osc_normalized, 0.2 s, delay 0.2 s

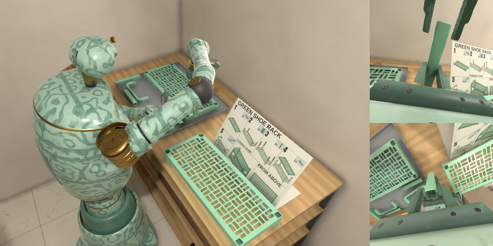R 531 -2 1065, -1 1 -100, -27 -96 0, 45. L 526 -1 981, 97 -26 0, -26 -97 0, 24. Base. Camera -69 -850 1825, 39 62 -68, 84 -54 -1

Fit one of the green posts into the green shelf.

[0.004, 0.001, -0.007, 0.000, 0.000, 0.000, 0.19, 0.000, 0.000, 0.000, 0.000, 0.000, 0.000, 1.00, 0.000, 0.000, 0.000]
